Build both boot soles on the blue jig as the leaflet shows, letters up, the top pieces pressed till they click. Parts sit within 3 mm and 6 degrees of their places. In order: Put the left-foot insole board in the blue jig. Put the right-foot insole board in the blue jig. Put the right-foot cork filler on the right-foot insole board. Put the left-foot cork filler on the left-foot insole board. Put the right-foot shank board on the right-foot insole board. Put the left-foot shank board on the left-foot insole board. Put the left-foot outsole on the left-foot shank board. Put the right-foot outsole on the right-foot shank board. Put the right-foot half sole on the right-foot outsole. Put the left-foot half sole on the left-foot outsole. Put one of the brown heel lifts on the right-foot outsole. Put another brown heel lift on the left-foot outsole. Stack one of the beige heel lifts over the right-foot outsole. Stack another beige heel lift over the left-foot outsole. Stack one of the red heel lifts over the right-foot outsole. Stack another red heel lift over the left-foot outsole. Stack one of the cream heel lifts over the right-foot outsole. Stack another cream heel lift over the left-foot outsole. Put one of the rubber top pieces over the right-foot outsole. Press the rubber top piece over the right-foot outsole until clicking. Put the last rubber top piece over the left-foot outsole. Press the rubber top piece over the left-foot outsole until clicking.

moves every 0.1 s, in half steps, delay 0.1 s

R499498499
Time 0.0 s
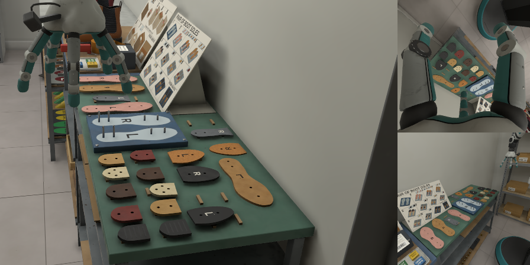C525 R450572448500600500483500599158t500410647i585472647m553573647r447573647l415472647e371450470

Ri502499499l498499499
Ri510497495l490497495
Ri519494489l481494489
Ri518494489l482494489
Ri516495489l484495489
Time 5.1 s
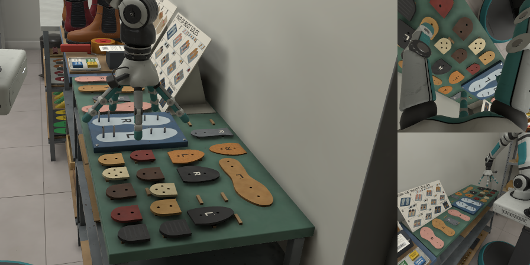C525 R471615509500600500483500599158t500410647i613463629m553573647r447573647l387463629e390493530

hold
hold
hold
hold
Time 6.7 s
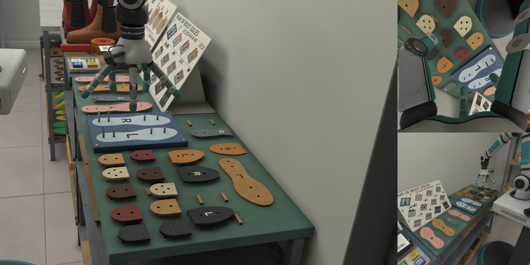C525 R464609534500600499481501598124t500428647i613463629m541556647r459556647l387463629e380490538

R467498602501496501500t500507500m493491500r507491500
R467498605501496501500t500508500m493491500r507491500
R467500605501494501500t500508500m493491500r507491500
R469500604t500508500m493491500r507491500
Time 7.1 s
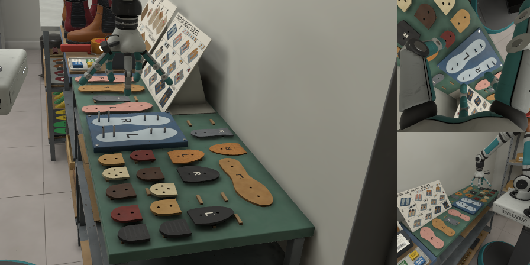C525 R457609557500600499478501598101t500436647i613463629m533545647r467545647l387463629e375489541

R469500604503496500500t500508500m493490500r507490500
R469498604503496500500t500508500m497496500r503496500
R469498604503494500500t500509500m497496500r503496500
R467498605t500510500
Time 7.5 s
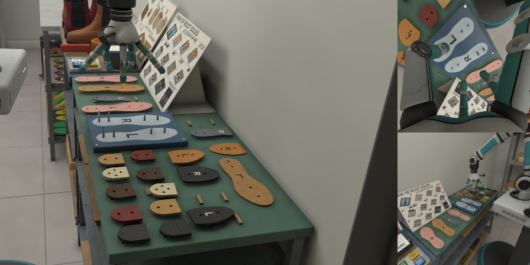C525 R451609580500600499475501597081t500446647i613463629m527537647r473537647l387463629e374489544

R467500605501496501500t500504499m499498499r501498499
R469504604501494501500t500512497i497501502m493490497r507490497l503501502
R470510602t500502500i499500500m500499500r500499500l501500500
R471526598503496500500t500504500i500500499l499500500
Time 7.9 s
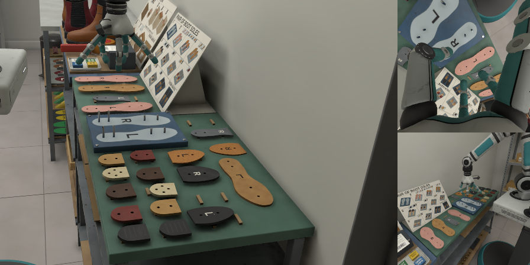C525 R444610602500600499471501596065t500456645i611464630m523532646r477532646l389464630e377490550

R474544589503496500500t500500501i502499498m503504501r497504501
R478568574501496501500i501500500
R482584558501496501500i501500500
R489592540
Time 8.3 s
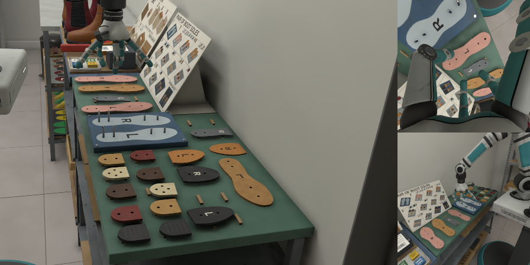C525 R439622620500600499468501595069t500458646i613463629m525534647r475534647l387464629e384494561

R493592524501498499500
R494580511501498499500
R496564504
R497544500
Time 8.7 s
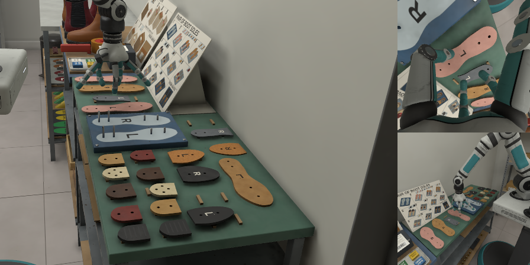C525 R438640626500600499467501594069t500458646i613463629m525534647r475534647l387464629e392501573

R499528499
R499512499
hold
hold
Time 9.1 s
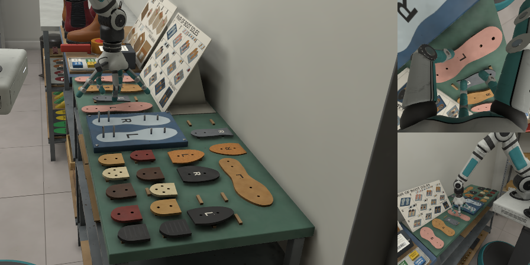C525 R438646626500600500467500594069t500458646i613463629m525534647r475534647l387464629e395504577

hold
R500498497
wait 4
R497498497
R496496496
hold
hold
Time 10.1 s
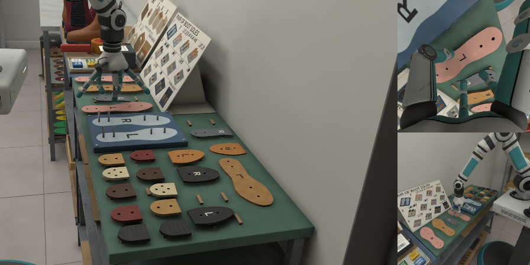C525 R438645626500600500467500594069t500458646i613463629m525534647r475534647l387464629e395504577

hold
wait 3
R500508497
R500520497500498500500
R500532497
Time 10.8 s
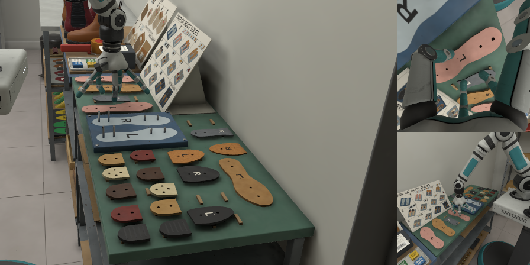C525 R438646626500600500467500594069t500458646i613463629m525534647r475534647l387464629e396504577

R497536497
R497532497
R497522497
R500514497
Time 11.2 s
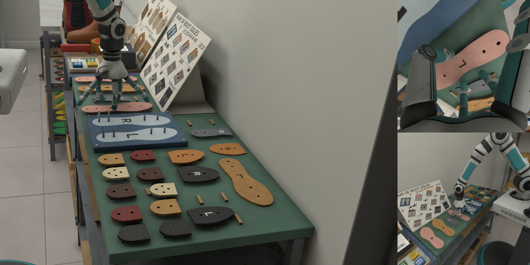C525 R438653625500600499466501594069t500458646i613463629m525534647r475534647l387464629e399508581

R500508497
R499502499
hold
R497498497
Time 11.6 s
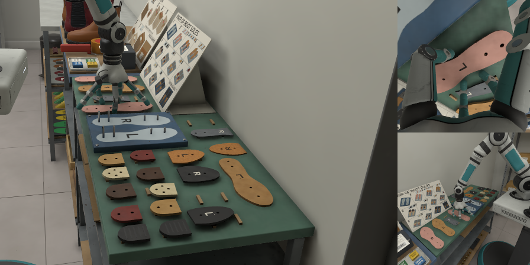C525 R438656625500600499466500594069t500458646i613463629m525534647r475534647l387464629e400509582

hold
Rt500510500i499500500m493491500r506492500l501500500
Rt500514500m493490500
Rl501500500
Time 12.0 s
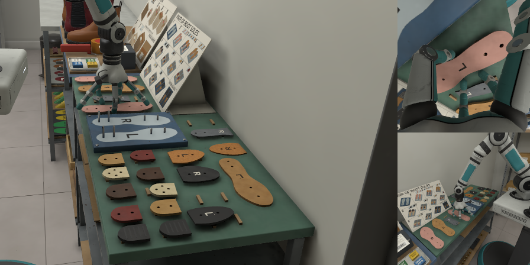C525 R438656625500600499466500594061t500462646i612464630m523531647r477532647l388464629e400509582

Rt500511500m496494500r505493500
Rt500516497m494491498r506490498
Rt500520495m493488497r507487497
Rt500524492m493486495r506486495
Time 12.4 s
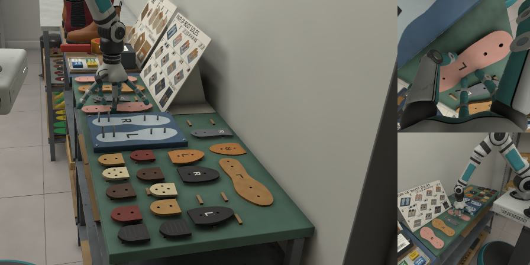C525 R438655625500600499466501594050t500469648i612464629m518527648r481529648l389464629e400509582

Rt500522491m494485494r505485494
Rt500522489m495484493r504483493
hold
R499506499503498500500
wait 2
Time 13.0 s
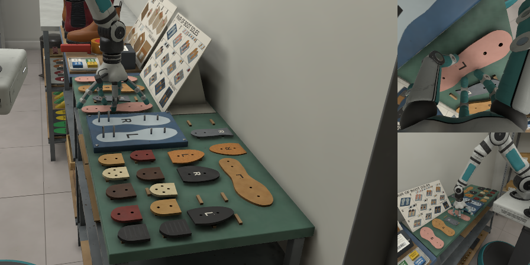C525 R438655625500600499466501594047t500471648i612464629m517527648r482528648l389464629e399509582

R499504499
R499502499
R499498499
R499496499
R499490499
R500484497
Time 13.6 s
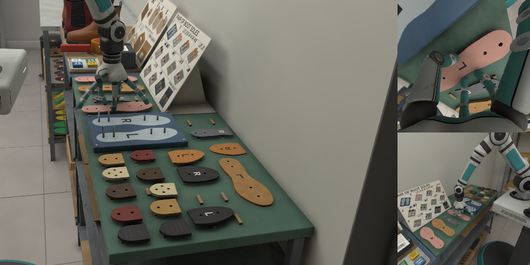C525 R438655626500600500466500594047t500471648i612464629m517527648r482528648l389464629e399508581

R499478496
R500470494
R503458489
R508448477
